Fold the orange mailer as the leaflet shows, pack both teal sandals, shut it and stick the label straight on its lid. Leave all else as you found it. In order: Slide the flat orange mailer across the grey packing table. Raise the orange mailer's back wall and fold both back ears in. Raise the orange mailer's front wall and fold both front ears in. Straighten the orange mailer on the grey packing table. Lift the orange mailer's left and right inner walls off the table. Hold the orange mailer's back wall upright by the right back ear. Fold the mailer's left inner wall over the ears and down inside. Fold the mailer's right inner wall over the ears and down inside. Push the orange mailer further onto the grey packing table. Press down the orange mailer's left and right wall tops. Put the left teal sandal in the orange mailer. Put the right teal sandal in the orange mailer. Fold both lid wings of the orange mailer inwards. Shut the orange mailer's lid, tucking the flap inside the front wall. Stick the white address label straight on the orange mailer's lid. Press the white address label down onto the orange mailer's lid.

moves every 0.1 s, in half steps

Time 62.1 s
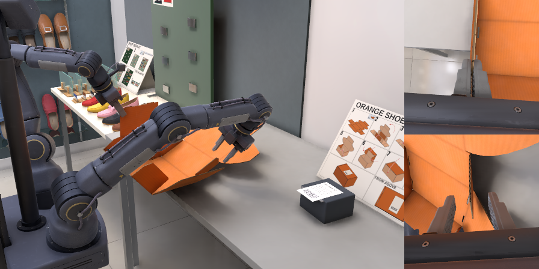C522 R515659598450582528566557450043e479607539 L430633632536587534552511415002e334577632

hold
R494512506494494506500
R488526511488486511494
R480536514486486512500
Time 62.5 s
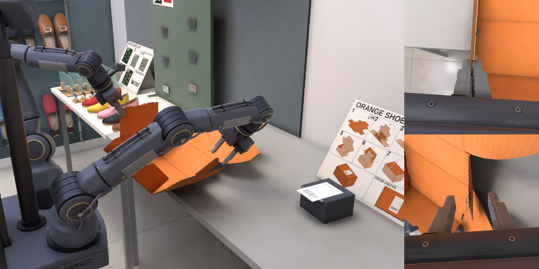C522 R514662600444580521566558451043e481611543 L430633632536587534552511416002e334577632

R473536508489490509487
R469536506492492507500
R471534505494494506500
R483522503
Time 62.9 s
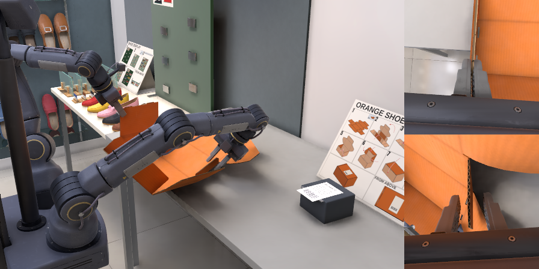C522 R508670601439578513565558451030e481614547 L430633632536587534552511416002e334577632

hold
hold
R499498498500500500476
hold
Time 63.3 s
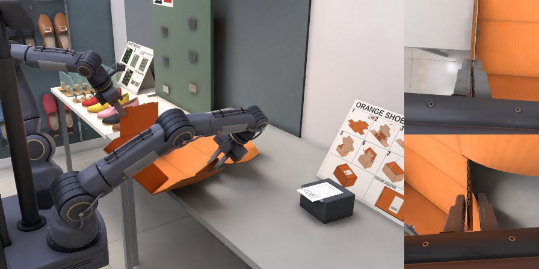C522 R508670601439578513565558451009e481614547 L430633632536587534552511416002e334577632

hold
hold
hold
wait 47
R490490494498500488500
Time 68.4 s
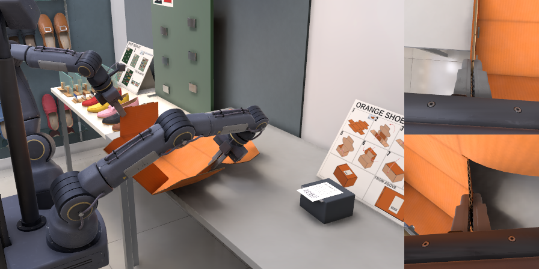C522 R508670601439578513565558451003e482614547 L430633632536587534552511416002e334577632

R481484490495498475500
R474480487492500470497
R474484487493500472503
R474486487494502473500
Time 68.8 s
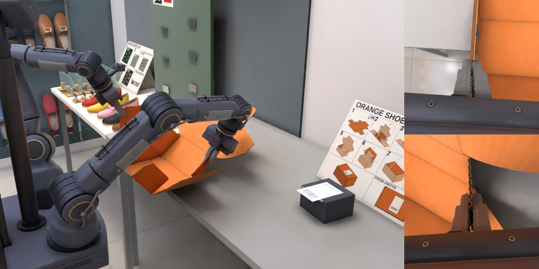C522 R503667599458590509575541448003e473600542 L430633632536587534552511415002e334577632

R473486485494504473497
R471490484492504474503
R472490486494508473495
R471494489497518470500
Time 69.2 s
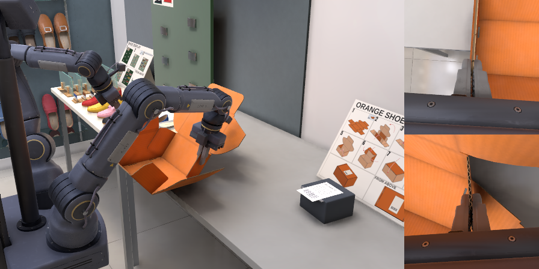C522 R499665597474596508578526443003e462589536 L430633632536587534552512415002e334577632

R467496491498526464500
R467498494503530460500
R466500492505532460500
R466504492508532461500
